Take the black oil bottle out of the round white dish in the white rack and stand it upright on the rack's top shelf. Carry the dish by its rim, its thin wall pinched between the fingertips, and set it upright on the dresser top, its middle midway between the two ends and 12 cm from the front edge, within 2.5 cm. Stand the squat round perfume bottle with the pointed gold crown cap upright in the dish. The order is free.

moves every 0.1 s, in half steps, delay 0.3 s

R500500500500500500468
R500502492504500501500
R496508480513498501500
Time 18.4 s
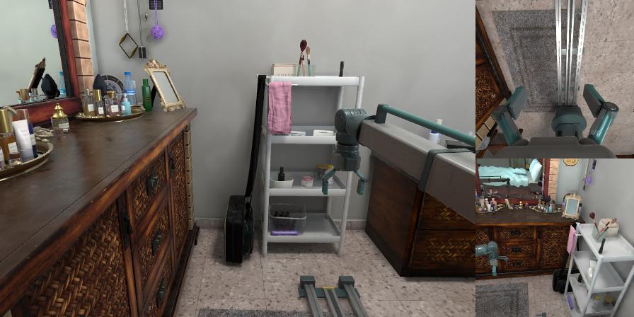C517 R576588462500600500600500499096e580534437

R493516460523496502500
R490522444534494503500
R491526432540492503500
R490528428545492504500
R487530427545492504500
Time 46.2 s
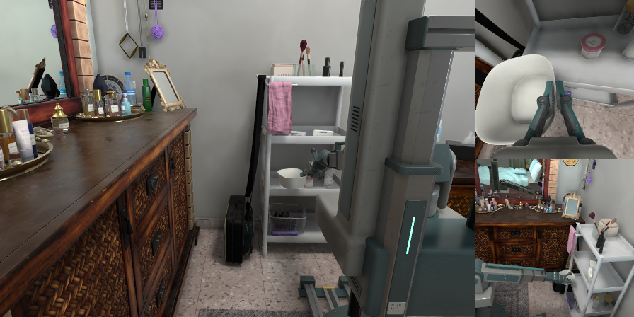C517 R584630620472561574596517523003e602588554

R409418435500486500500
R401414445501484502500
R398414450501482502500
R398414450501482502500
R398414450501484502500
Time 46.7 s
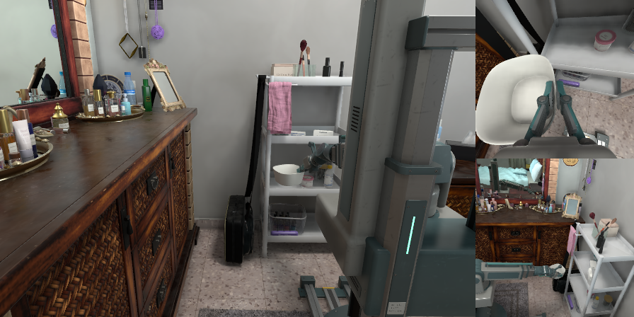C517 R572615600467562571594517529003e595575535

R398414448501484502500
R398414448500484500500
R398414450501482502500
R398412450501482502500
R398412450501482502500
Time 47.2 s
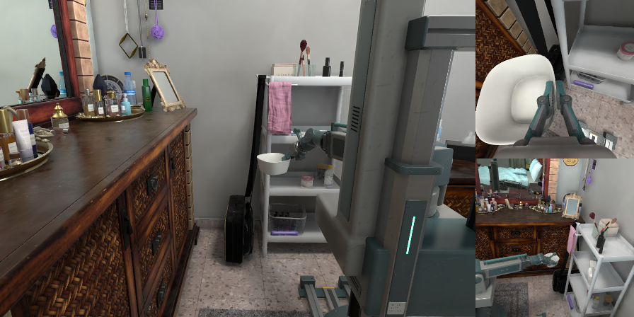C517 R551597589458562567590518540003e582560527

R398414450501484502500
R398414450501484502500
R398414450501484502500
R398414448500482500500
R398414448500482500500
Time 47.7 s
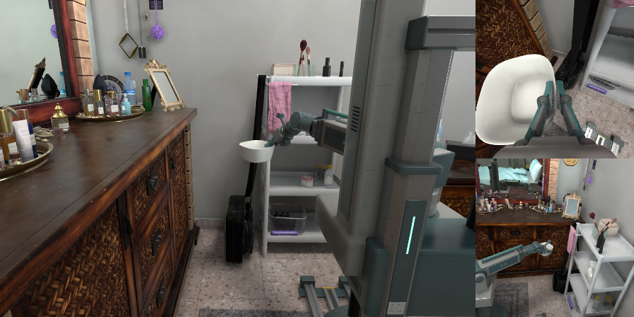C517 R529578578450562561584518551003e568545521

R398414450501482502500
R398414450501484502500
R400414449501484502500
R400414447501484502500
R400414447501484502500
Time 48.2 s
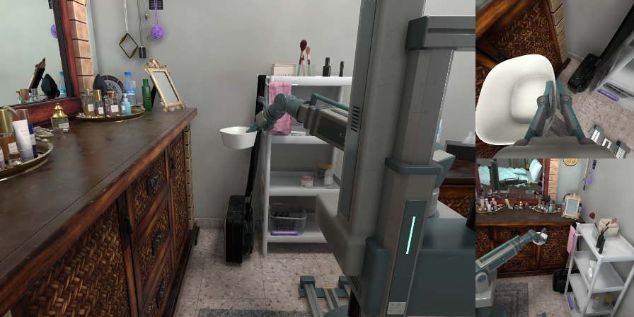C517 R507560568444562555578517560003e553531517

R398414450501484502500
R396418449500482500500
R393424445500482500500
R389436440500482500500
R384448435499482502500
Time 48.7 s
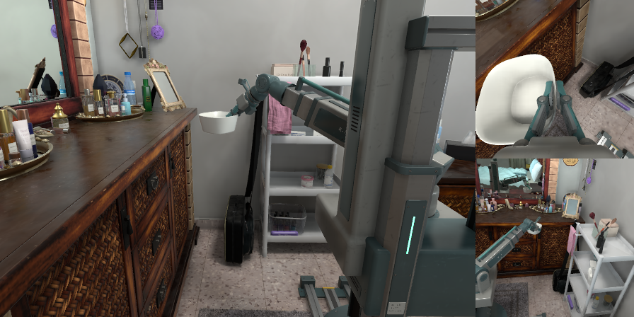C517 R485541557437561548570517569003e537515512

R381464432499482502500
R378476431499482502500
R380490428500482500500
R379498426500482500500
R379504424500482500500
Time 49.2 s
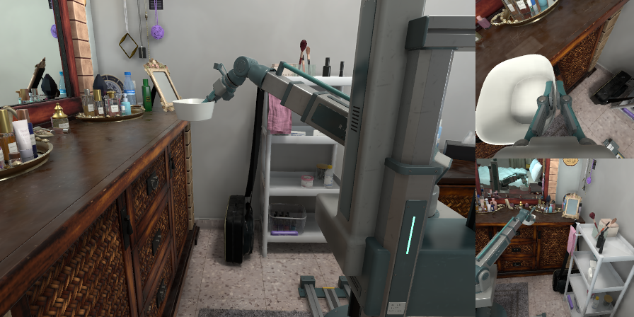C517 R461528545432561540561518577003e518503508

R379504424501482502500
R379504426501482502500
R380506428500482500500
R390514434498484501500
R404522442498486501500
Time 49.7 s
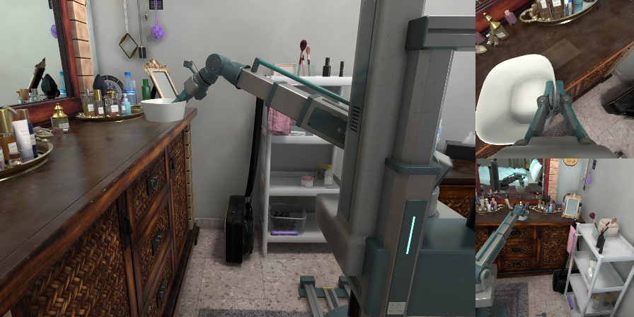C517 R435527529427561531551517584003e497502500

R434534458498490501500
R462538476500494500500
R484530488500496500500
hold
hold
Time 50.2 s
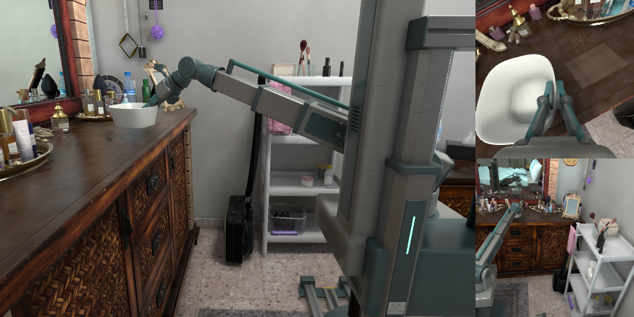C517 R413531516424561523541518589003e478504494

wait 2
R500502500
R500506500
R500512500
R500514500
R500514500
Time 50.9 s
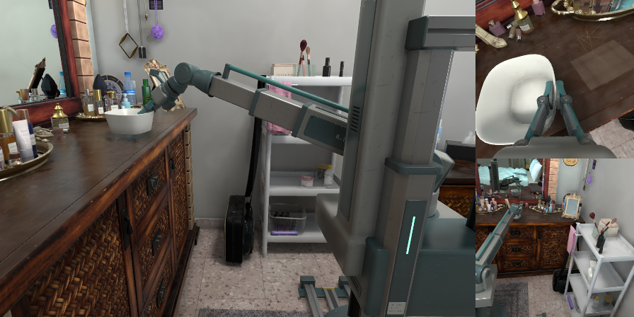C517 R411535515424561522540518590003e476508493

R500514500
R500514500
R500514500
R500514500
R500498500
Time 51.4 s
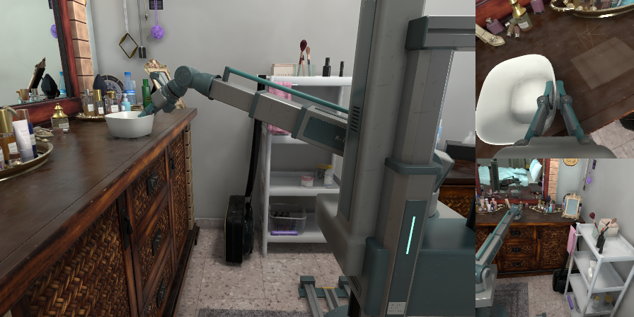C517 R411538515424561522540518590003e476510493

R500498500
hold
hold
hold
hold
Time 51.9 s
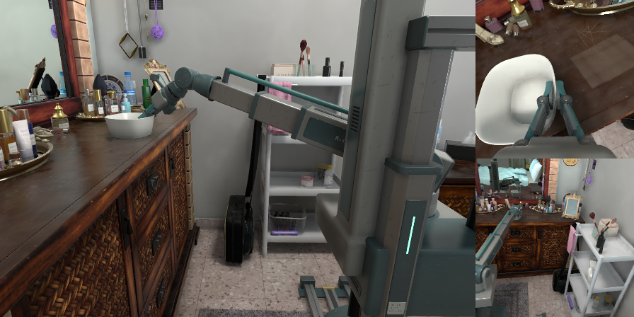C517 R411539515424561521540518590003e476511493

R500500500500500500522
hold
hold
hold
hold
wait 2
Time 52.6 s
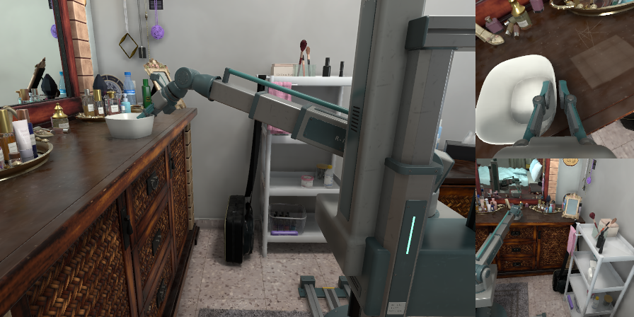C517 R411539515424561521540518590021e476511493

hold
R501478504
R502454508
R504420513
R498400515502500499500
R470400511503498495500
R436414502504494491540
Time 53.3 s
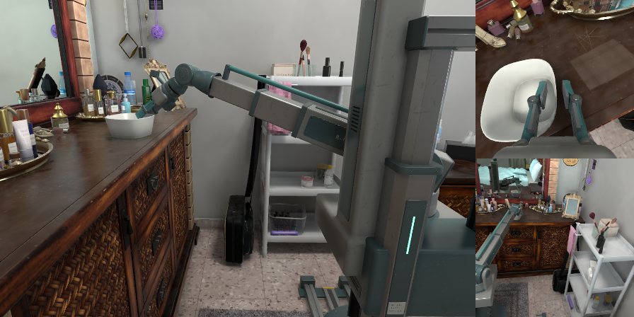C517 R411534516424561521540518590028e476508494

R404442492504492486540
R386470487505490482540
R376492481507490481540
R371506478507490481536
R372512480507490481500
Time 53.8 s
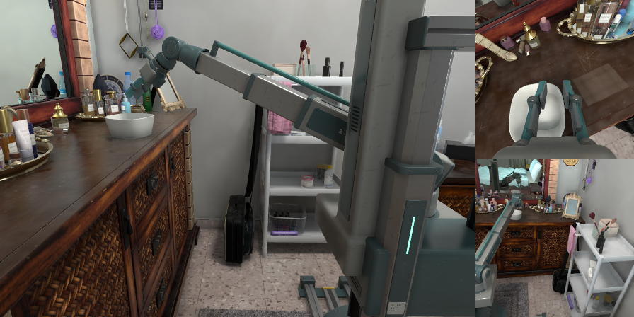C517 R400516517427565520538514592032e466490496

R374516480505490482500
R379516483505490482500
R389514482504492484500
R410510484504494486500
R437508489504496491500
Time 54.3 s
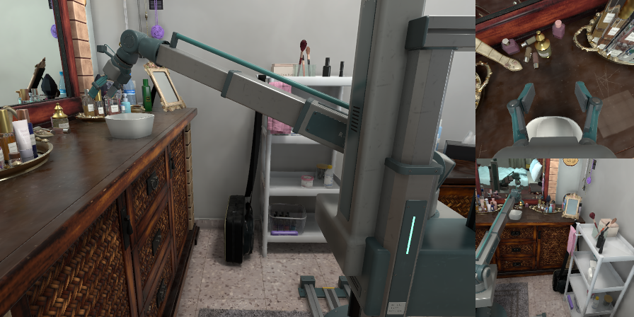C517 R373518513435574518532504595072e435485495

R465504493
hold
hold
R500500500
hold
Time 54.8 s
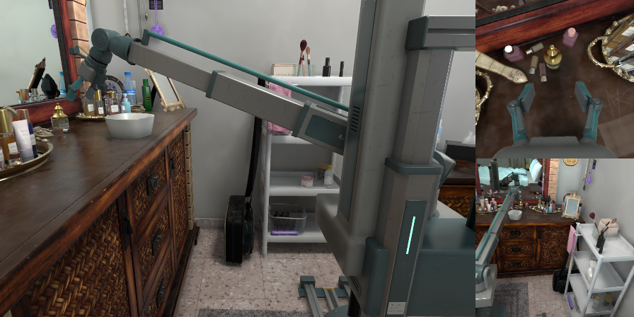C517 R358520511441579518529500596072e414483494

hold
R481516505
R457532510499498498500
R428556518
R410570521
R410578521
R422576518
R442564515
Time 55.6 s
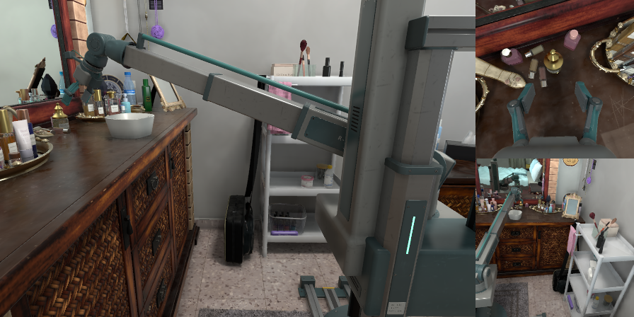C517 R352524512441579517528500596072e408487495

R460548512
R477530507
R490514503
hold
R500500500500500500460
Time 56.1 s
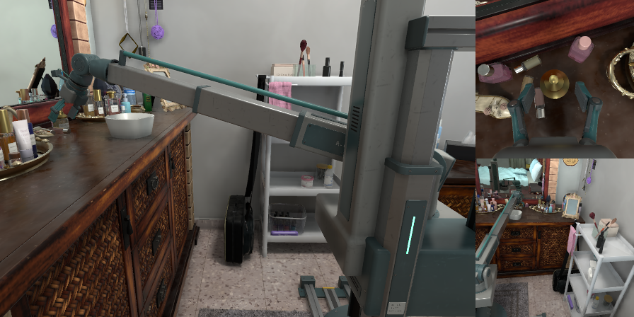C517 R336539516441579517528500596072e393500499

R500500500500500500460
R500500500500500500460
R500500500500500500460
R500500500500500500460
R500500500500500500490
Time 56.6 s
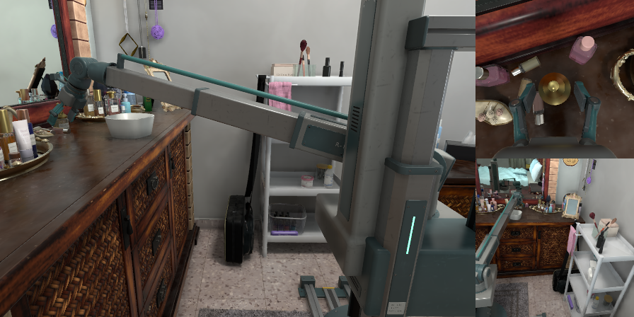C517 R335541516441579517528500596064e392501500

R500496500500500500490
R500478500500500500490
R502454499
R510426497
R520412496
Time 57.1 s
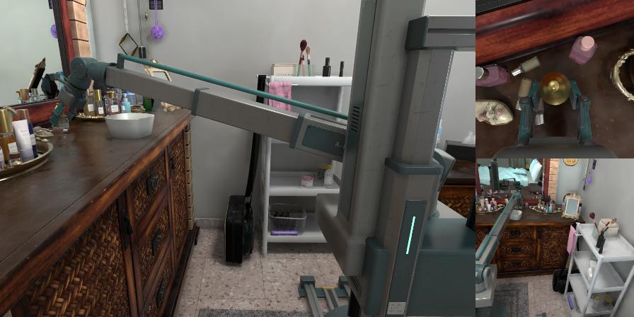C517 R335541516441579517528500596048e392501500

R526422495
R527442494
R519468495
R510486497
hold
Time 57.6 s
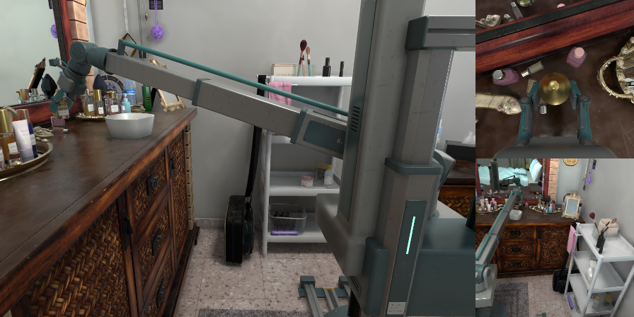C517 R337527516441579517528500596048e394489499

hold
hold
R524494495
R549490490
R582484483
R606480476
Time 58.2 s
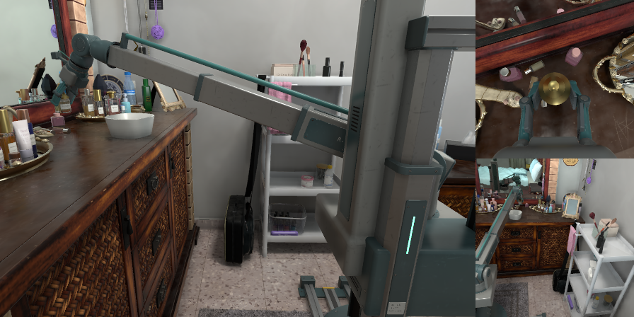C517 R340523515441579517528500596048e396486499

R621478472
R629476470
R631478471
R633482470
R633488470500502500500
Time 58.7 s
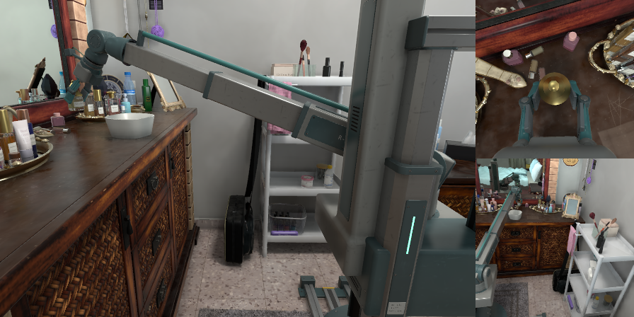C517 R356520511441579517528500596048e413483495

R633492470500504500500
R631500471
R625510473498504501500
R602534477498504501500
R572562484
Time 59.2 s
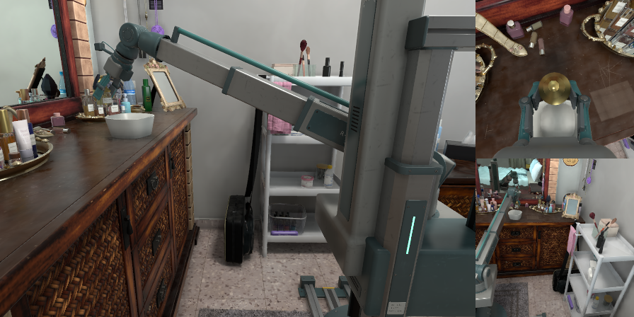C517 R385517505441579518529500596048e440481488

R537586492
R518594497
R506582498
R502564499
R500536500
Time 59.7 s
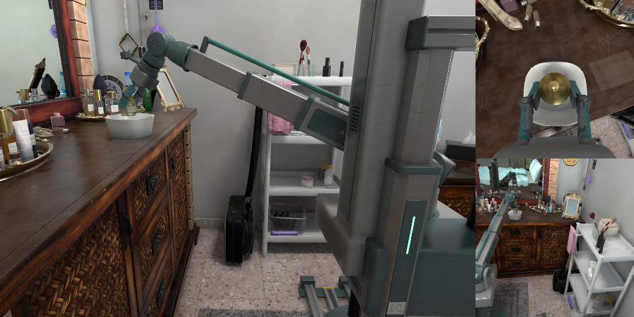C517 R404525500441579519531501595048e460490483

hold
hold
hold
R500500500
R500504500
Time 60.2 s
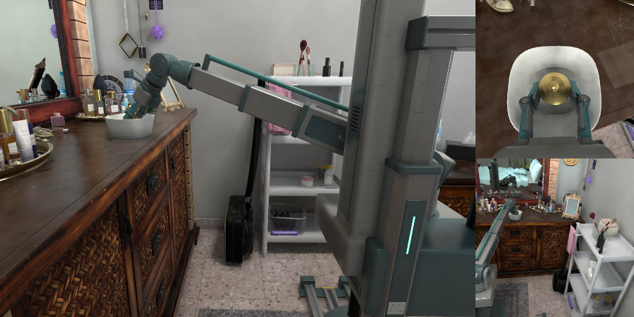C517 R405538500441579519531501595048e461501482

R500508500
R500512500
R500514500
R502514499
R500500500
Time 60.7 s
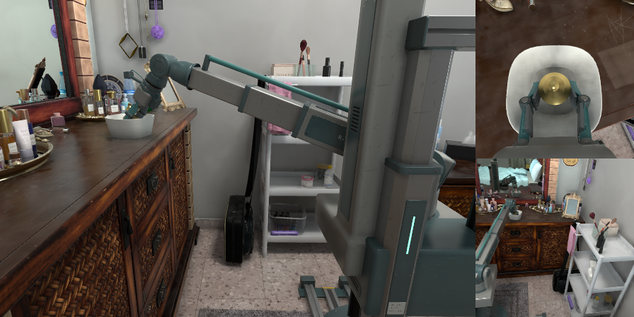C517 R405539500441579519531501595048e461502482

hold
hold
hold
hold
hold
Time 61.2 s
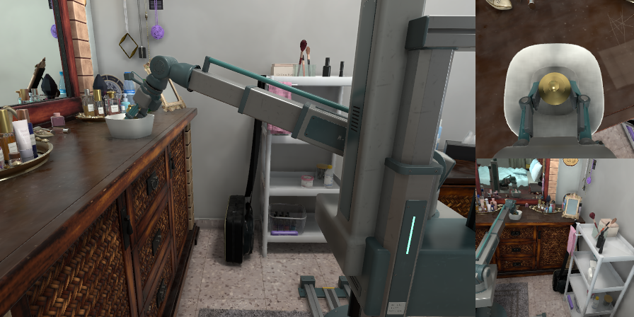C517 R405540500441579519531500595048e461503482

R500500500500500500517
hold
hold
hold
hold
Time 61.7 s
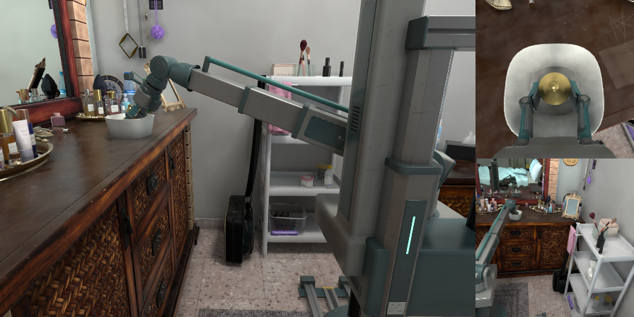C517 R405540500441579519531501595048e461503482

hold
hold
R508488498
R515470494
R528442490
R540420487500500500531
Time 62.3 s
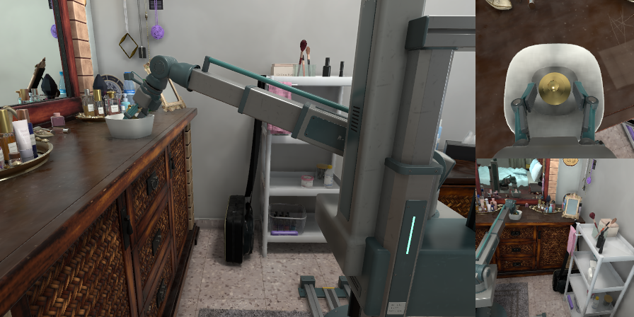C517 R405540500441579519531501595065e461503482

R548404486
R551396483
R549398484
R548404484
R540422488
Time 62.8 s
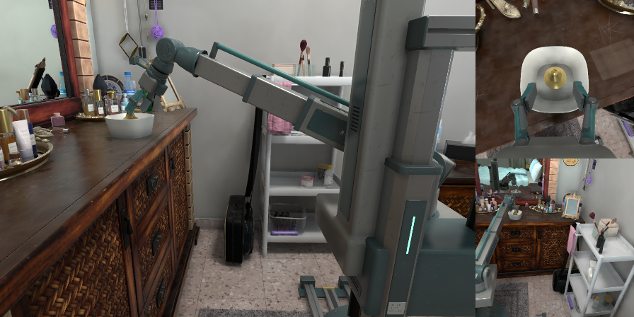C517 R412525498441579519531501595068e466492480

R529440492
R517464495
hold
hold
hold
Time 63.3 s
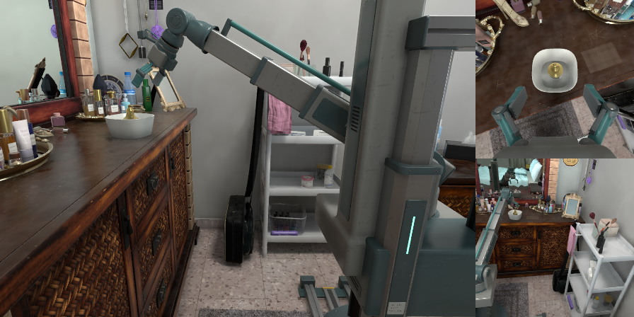C517 R421508495441579519531501595096e475476478

hold
hold
hold
hold
hold
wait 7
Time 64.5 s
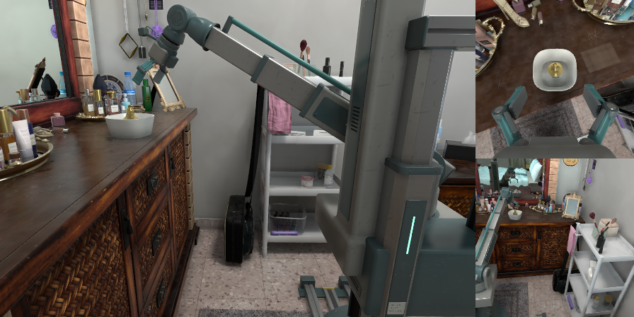C517 R421506495441579519531501595096e475474478

hold
hold
hold
hold
hold
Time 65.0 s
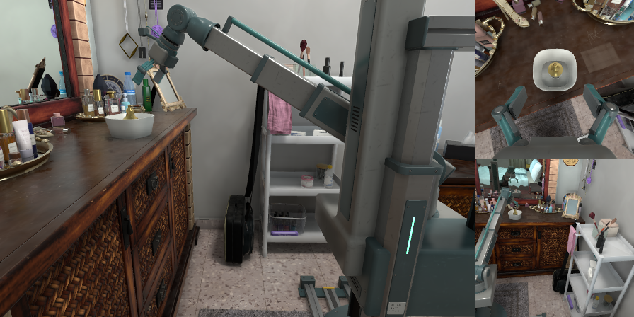C517 R421506495441579519531501595096e475474478

done
